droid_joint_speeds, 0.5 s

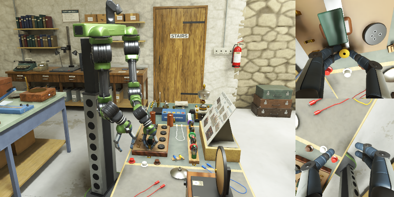R joints 53 -6 120 42 -107 91, 350 -464 176, 11 -14 -98, -69 -73 2, 51, tips 0 -35 146, 12 33 146, -12 33 146. L joints -60 17 74 -34 -69 -118, 397 -206 64, -1 0 -100, 100 -7 -1, 16, tips 0 18 144, 12 -16 146, -12 -14 146. Torso joints 729. Base. Camera 883 -1482 801, -35 89 -29, 93 36 -1

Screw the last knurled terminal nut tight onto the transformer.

[0.00, 0.01, -0.01, 0.00, 0.00, 0.00, 0.59, 0.000, 0.000, 0.000, 0.000, 0.000, 0.000, 0.000, 0.000, 0.000, -0.04, 0.27, -0.40, -0.18, -0.70, 1.12, 0.82, 0.000, 0.006, 0.001, 0.000, -0.005, 0.001, 0.000, -0.008, 0.001, 0.000, 0.000, 0.000, 0.000]
